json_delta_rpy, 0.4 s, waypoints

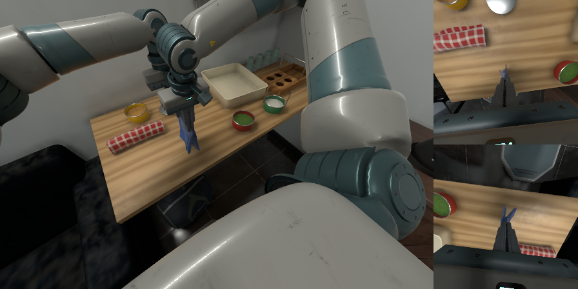R 465 -160 167, 14 0 -99, 0 100 0, 3. L 553 -159 168, -14 0 -99, 1 -100 0, 3. Base. Head -34 54. Camera 117 -43 545, 49 -33 -81, -56 -83 0

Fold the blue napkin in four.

{"right": {"position": {"x": -0.5, "y": 42.0, "z": -34.5}, "grip": 0.04}, "left": {"position": {"x": 0.3, "y": 42.4, "z": -35.0}, "grip": 0.04}}
